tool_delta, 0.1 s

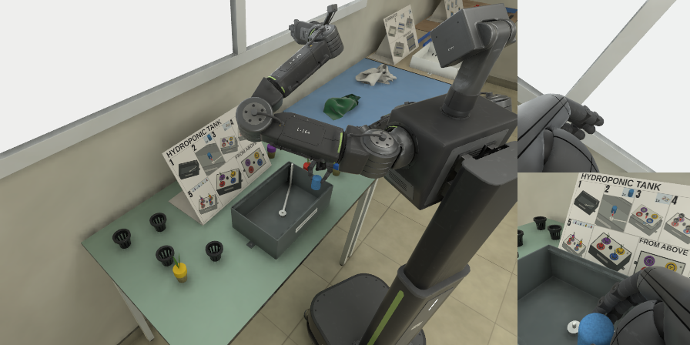R 203 773 807, -29 82 -49, -86 1 51, 24, tips 13 20 105, 20 57 106, 5 57 106, -9 36 47, -18 36 42. L 164 351 1073, 38 13 91, 92 -7 -38, 81, tips 13 10 103, 18 -89 104, 3 -89 105, -11 -90 102, -24 -88 86. Base. Camera 947, 0 68 73, 100 0 0

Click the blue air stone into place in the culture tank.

R521549552505500492485t504533487i498482494m499483493r500500500l500500500 L500500500500500500500
